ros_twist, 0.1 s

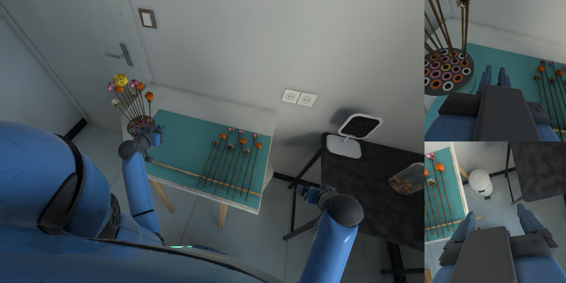R 459 -220 179, 53 0 -85, 0 -100 0, 94. L 518 448 182, 88 10 -47, 11 -99 -1, 18. Base. Head 22 54. Camera 98 27 833, 55 22 -81, 37 -93 0

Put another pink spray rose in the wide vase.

right_twist: {linear: {x: 0.000, y: 0.000, z: 0.000}, angular: {x: 0.00, y: 0.00, z: 0.00}}
right_gripper: {position: 0.094}
left_twist: {linear: {x: 0.057, y: -0.220, z: -0.069}, angular: {x: -0.08, y: 0.73, z: -0.02}}
left_gripper: {position: 0.018}
cmd_vel: {linear: {x: 0.000, y: 0.000}, angular: {z: 0.00}}
head: {pan: 0.00, tilt: 0.00}
